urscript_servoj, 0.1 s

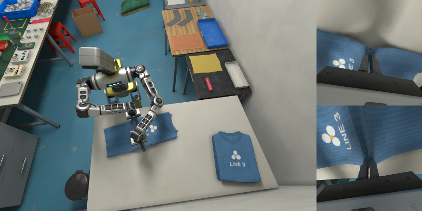R joints 109 -3 -109 96 -71 70 91, 342 82 876, 0 0 -100, 0 -100 0, 6. L joints 78 14 -68 64 -109 102 47, 546 86 872, -1 1 -100, 1 -100 -1, 8. Torso joints 332. Base. Camera 868 181 1981, -47 9 -88, 27 96 -4
servoj([1.9104, -0.0457, -1.8962, 1.6671, -1.2391, 1.2206, 1.5913]) # right
rq_move(240) # right
servoj([1.3562, 0.2419, -1.1851, 1.1224, -1.9081, 1.7858, 0.8157]) # left
rq_move(237) # left
set_torso([0.332])
set_base([0.000, 0.000, 0.0000])

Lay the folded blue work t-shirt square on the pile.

servoj([1.9592, -0.0282, -1.8416, 1.6604, -1.1859, 1.2804, 1.5723]) # right
rq_move(245) # right
servoj([1.4241, 0.2386, -1.1888, 1.1139, -1.8571, 1.8283, 0.8229]) # left
rq_move(243) # left
